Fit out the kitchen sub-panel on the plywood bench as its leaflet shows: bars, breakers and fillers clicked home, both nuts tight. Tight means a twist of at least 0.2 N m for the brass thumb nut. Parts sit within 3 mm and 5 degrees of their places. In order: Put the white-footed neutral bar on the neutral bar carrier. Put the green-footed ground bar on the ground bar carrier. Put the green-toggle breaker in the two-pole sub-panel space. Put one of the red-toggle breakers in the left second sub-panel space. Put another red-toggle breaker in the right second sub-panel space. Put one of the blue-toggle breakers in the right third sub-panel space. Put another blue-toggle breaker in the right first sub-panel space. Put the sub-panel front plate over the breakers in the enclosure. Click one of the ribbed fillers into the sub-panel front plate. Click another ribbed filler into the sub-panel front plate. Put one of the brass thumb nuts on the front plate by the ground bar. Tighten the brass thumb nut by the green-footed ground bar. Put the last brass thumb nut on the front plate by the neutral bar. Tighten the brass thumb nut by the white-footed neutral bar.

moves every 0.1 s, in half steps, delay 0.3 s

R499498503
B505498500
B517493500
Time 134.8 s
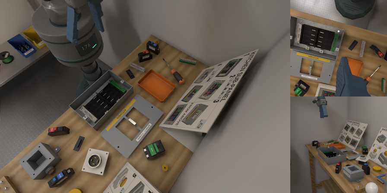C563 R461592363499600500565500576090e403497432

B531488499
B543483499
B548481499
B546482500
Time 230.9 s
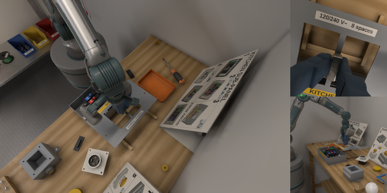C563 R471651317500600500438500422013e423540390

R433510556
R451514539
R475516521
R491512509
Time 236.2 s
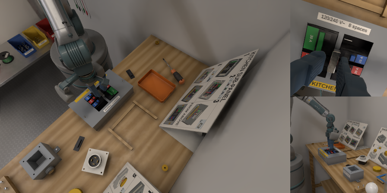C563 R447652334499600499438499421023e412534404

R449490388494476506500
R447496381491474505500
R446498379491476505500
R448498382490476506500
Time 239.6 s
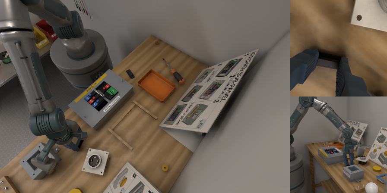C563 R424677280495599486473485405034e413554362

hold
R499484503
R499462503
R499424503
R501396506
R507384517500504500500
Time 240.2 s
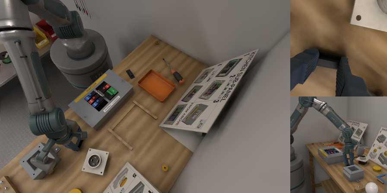C563 R424674280495599486473485405034e413552364

R517396531500510500500
R534428561500516500500
R551460588502524499500
R561482610502530499500
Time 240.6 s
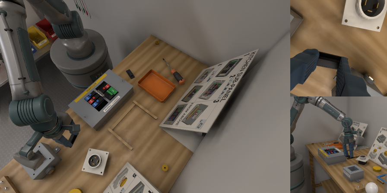C563 R426653283495599485470485406034e411545375

R566494619502532499500
R565504617502532499500
R558512605503530498500
R542524575503522498500
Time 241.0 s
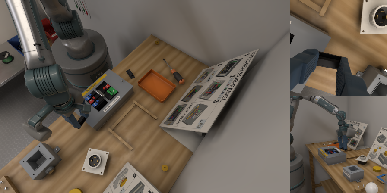C563 R438647303492599486452484414034e413538391

R526532547503512498500
R513532523502506499500
R505522509
R499510503
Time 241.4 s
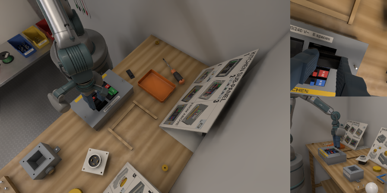C563 R447652320491599488439485422034e415536398

hold
hold
hold
R501504502
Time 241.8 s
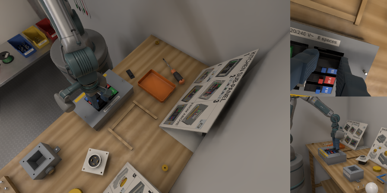C563 R447655320491599489438485423034e416536396

R501510502
R499518503
R499522503502500499500
R499522503
R499520503
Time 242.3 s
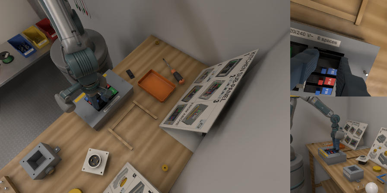C563 R447656320491599489438485423034e417537396

R499514503
R499516503
R499518503
R499514503
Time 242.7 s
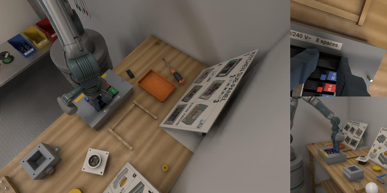C563 R447660320491599489438486423034e418538393

R499506503
R499496503
hold
R499494503
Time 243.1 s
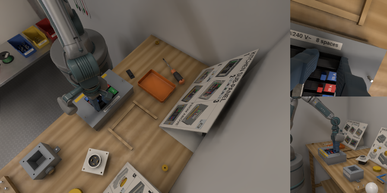C563 R447661320491599490438487423034e418538393

hold
hold
R499496503500500500510
R499496503500500500507
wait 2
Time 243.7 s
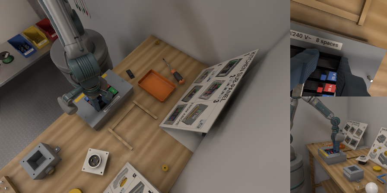C563 R447661320491599489438486423034e418538393

hold
hold
hold
hold
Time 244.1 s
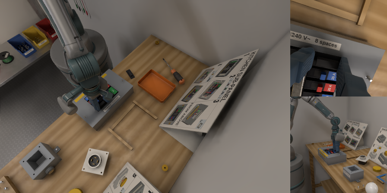C563 R447660320491599489438486423041e418538393

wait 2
R499490503
R499478503
R499450503500498500500
R502428508500496500500
R512418525500484500500
R527430544500472500500
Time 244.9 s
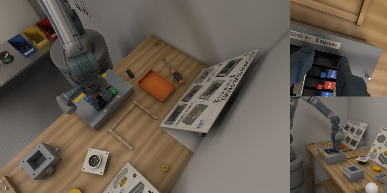C563 R447658320491599489438486423041e417537394

R546454571500454500500
R560478592501440502500
R568492606501432502500
R571496612500430500500
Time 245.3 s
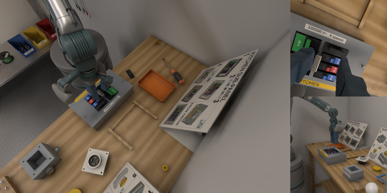C563 R453642329493599487454486412041e412533408

R570498614501428497500
R569500612502428499500
R568504606502430499500
R563510598503436498500
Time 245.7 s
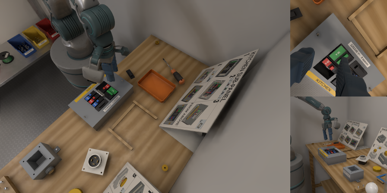C563 R465641348498599485496484401041e409532417

R547524577503452498500
R531540551503468498500
R516556525503482496500
R506568510
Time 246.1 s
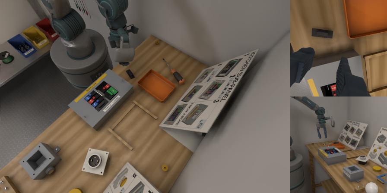C563 R479644371505599486545485412041e406532422

R499572503
R498572501
R498566501
R498558501
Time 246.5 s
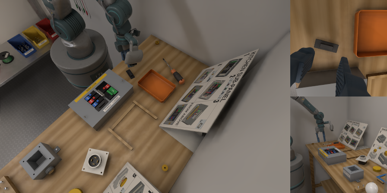C563 R482655374507599487552485416041e411532419

R498542501500500500500
R498526501
R498510501
hold
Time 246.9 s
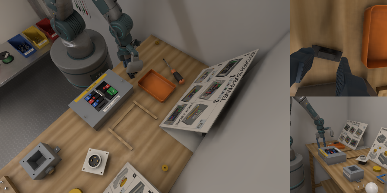C563 R482670374507599488552486416041e422534413

hold
hold
hold
R497498499
hold
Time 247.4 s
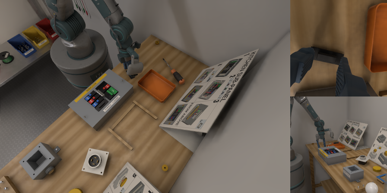C563 R482671374507599488552486416041e423535412

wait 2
R498506501
R498516501
R497524502
R497524502
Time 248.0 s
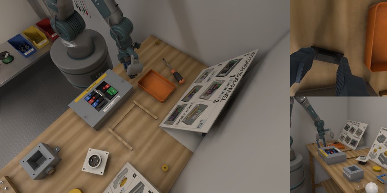C563 R481672374507599488552486416041e424535412

R497518502
R498508501
hold
R498502501497502499500
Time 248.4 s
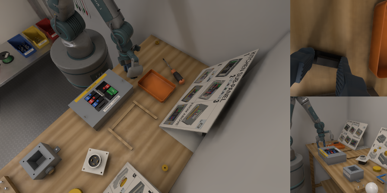C563 R481677374507599488552486416041e427536410

hold
R498502501499500498482
hold
hold
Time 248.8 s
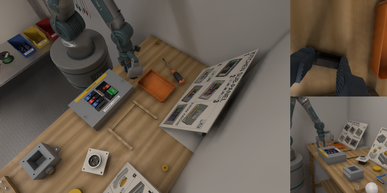C563 R481677374507599487551485415041e428536410

hold
R498502501
hold
hold
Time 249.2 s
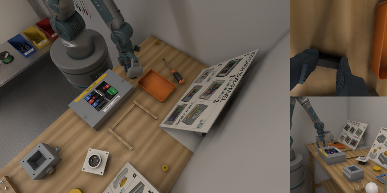C563 R481677375508599488552485416034e428536410

R498488501
R498470501
R498434501
R497406502
R493392499500492500500
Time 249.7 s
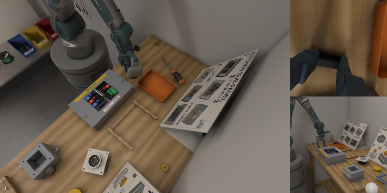C563 R481675375508599487552485416034e425535411

R487396493501482502500
R474420482501458502500
R462448473499436503500
R452474467498420501500
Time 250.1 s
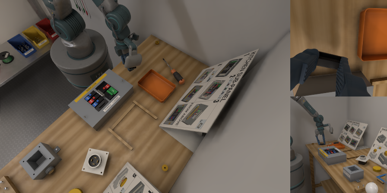C563 R480654374509599488557485419034e410532420

R449490466501412502500
R445498467501408502500
R444500465499408503500
R442498466498406501500
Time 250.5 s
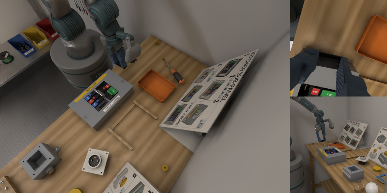C563 R473647369513599493587485452034e403531423

R441498464499400503500
R440500462499400503500
R444506465499408503500
R450516473499422503500
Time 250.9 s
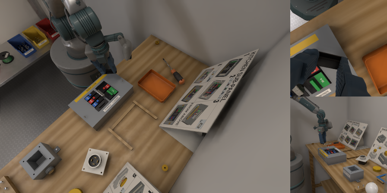C563 R460647360514599504595485527034e404531421

R466526480499446503500
R481532490499468503500
R491526496
R498516501
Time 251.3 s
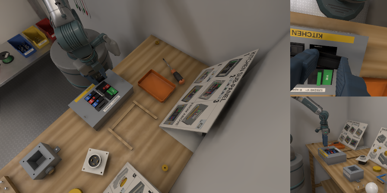C563 R450651354510599511567485573034e407532415

R499506503
hold
hold
R501504502
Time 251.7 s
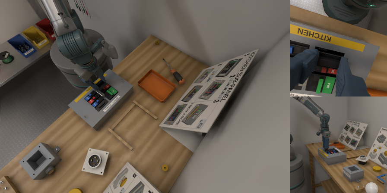C563 R449655353508599511562486577034e408532412

R501510502500498500500
R501518502
R501522502
R501522502
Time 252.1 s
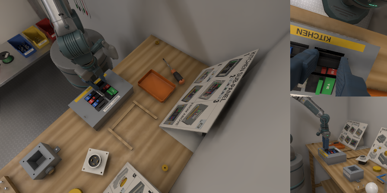C563 R449656353508599512562486577034e409533411

R501520502499500498500
R499516503
R499516503
R499516503
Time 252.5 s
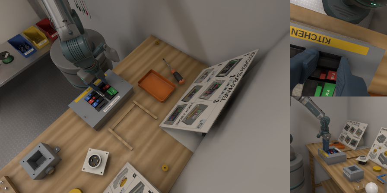C563 R449660353508599511562486577034e410533408

R499514503
R499506503
R499496503
R497494504
hold
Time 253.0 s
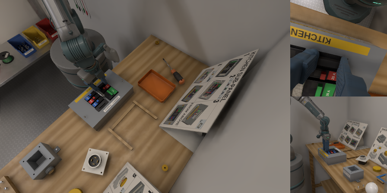C563 R449661353508599510562487577034e410533408

hold
hold
hold
R501496502500500500510
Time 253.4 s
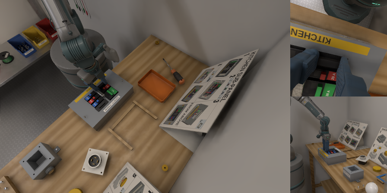C563 R449661353508599511562486577034e410533408

R501496502500500500507
hold
hold
hold
hold
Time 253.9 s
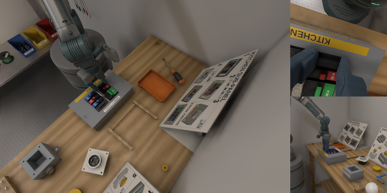C563 R449660353508599511562486577041e410533408

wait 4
R500490500
R500476500
R501450502
R505426509499496498500
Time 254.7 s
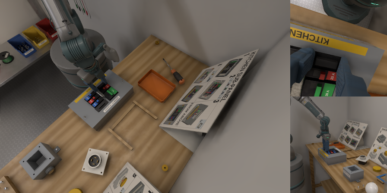C563 R449660353508599512562486577041e410533408

R516418525496486497500
R531428547496474497495
R553454571495458498500
R570478589494446497500
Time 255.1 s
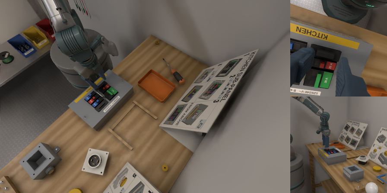C563 R451647355509599512559486579041e406532417

R578492603495440496500
R580496607498438492500
R579498609498438492500
R581500608500438491500
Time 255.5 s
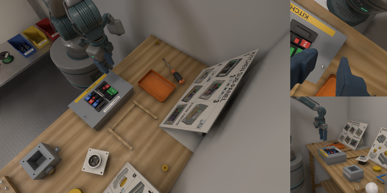C563 R464641372506599509527489596036e401531425

R582498610500438491500
R581498608501438490500
R579498609503438489500
R581498608503438489500
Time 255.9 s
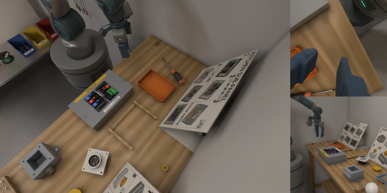C563 R481641394507599510483492598036e402531424

R582498610503438489500
R579500609504438491500
R574502605507440492500
R571508598507444492500
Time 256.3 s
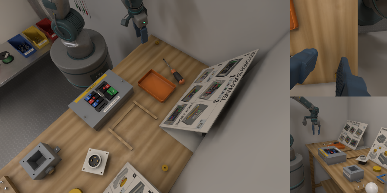C563 R495641414507599512446494584036e407532423

R554522577505456493500
R536538553504470495500
R519554526
R507568508503496498500
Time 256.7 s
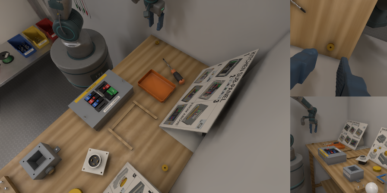C563 R511642435506598518416495554036e421533424

R498574501
R497572499
R498566501
R497560499
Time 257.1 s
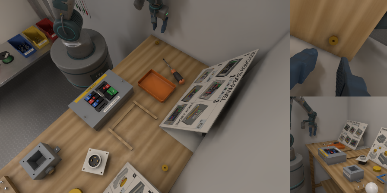C563 R515657440505598520411495546036e435537425

R497544499
R497526499
R497508499
hold
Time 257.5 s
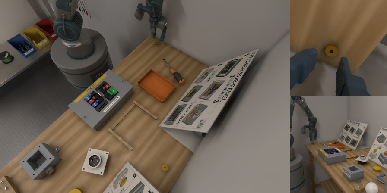C563 R515670440505598520412495546036e443540425

hold
R499508498499502498500
R498520497499506498500
R498528497500506500500
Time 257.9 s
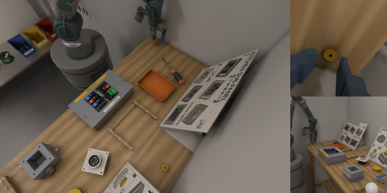C563 R515671440505598520412495546036e444541425

R498528497500504500500
R501520497
R499510498
hold
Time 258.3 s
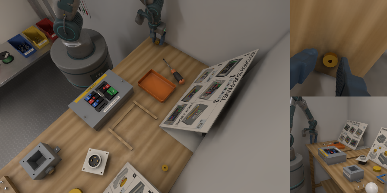C563 R515676439506598520413496549036e446542425

R497500499
R497500499500500500476
hold
hold
hold
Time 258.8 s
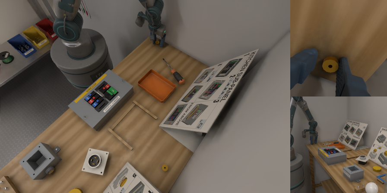C563 R515678439507598520413496550036e448543425

hold
hold
R497486499
R497466499
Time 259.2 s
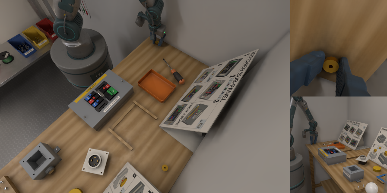C563 R515678439506598520413496550024e448543425

R497430499
R496402500
R492388493500498500500
R485392481500494500500
R472416454500484500500
